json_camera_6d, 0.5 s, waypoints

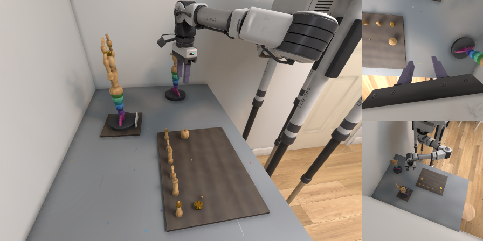R 7 -178 703, -5 79 61, -45 -56 69, 46. Base. Camera 495, 3 -80 -60
{"arm": {"position": [0.007, -0.178, 0.703], "rotation": [-0.890, 0.245, -0.386, -0.454, -0.558, 0.695], "gripper": 0.046}, "base": [0.000, 0.000, 0.000]}

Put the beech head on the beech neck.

{"arm": {"position": [0.018, 0.022, 0.673], "rotation": [-0.775, 0.358, -0.521, -0.631, -0.492, 0.600], "gripper": 0.046}, "base": [0.000, 0.000, 0.000]}
